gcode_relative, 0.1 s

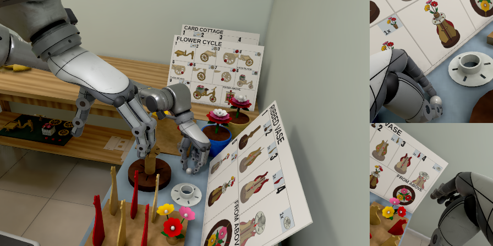R 627 17 329, 0 0 -100, 100 0 0, 104, tips 9 -10 133, 25 112 135, 7 113 135, -11 113 131. L 719 335 17, -7 -25 -97, -97 26 0, 5, tips 16 -35 134, 17 -65 136, 7 -47 78, -11 -44 69. Camera 809 -321 594, -15 84 -53, 97 24 9

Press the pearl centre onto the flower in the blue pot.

T2 G91 G1 X0.3 Y-0.9 Z1.6 A0.0 B0.0 C0.0 S0.0
T2 M100 (middle) 0.0 -0.2 -1.5
T2 M100 (ring) 0.0 -0.1 -1.8
